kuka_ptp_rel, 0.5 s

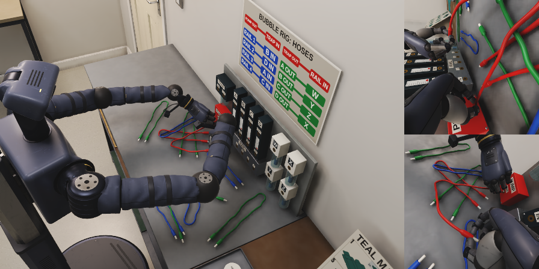R joints 81 35 -86 71 98 -69 -16, 604 -162 65, -28 -12 -95, 57 78 -26, 0, tips 19 36 106, 19 56 108, 7 45 63, -10 43 56, -22 42 51. L joints 67 12 -67 50 99 -41 -107, 740 -17 48, 70 -20 -68, 28 96 0, 0, tips 15 -36 124, 16 -56 126, 6 -44 73, -10 -40 65, -21 -39 58. Torso joints 673. Base. Camera -78 -871 1157, 47 53 -71, 75 -66 0

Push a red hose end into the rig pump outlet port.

R: PTP_REL {A1 -0.10, A2 -0.29, A3 0.03, A4 -0.68, A5 0.14, A6 -0.06, A7 -0.42}
L: PTP_REL {A1 0.40, A2 -2.04, A3 1.07, A4 -4.08, A5 1.07, A6 -0.97, A7 -2.84}
L: GRIP(0.4)
L: SET_thumb({thumb_x -0.2, thumb_y -2.3, thumb_z -1.8})
L: SET_index({index_x -0.2, index_y 4.0, index_z -1.1})
L: SET_middle({middle_x 0.0, middle_y -0.1, middle_z -1.8})
L: SET_ring({ring_x 0.1, ring_y -1.0, ring_z -1.5})
L: SET_little({little_x -0.5, little_y -1.0, little_z -0.4})
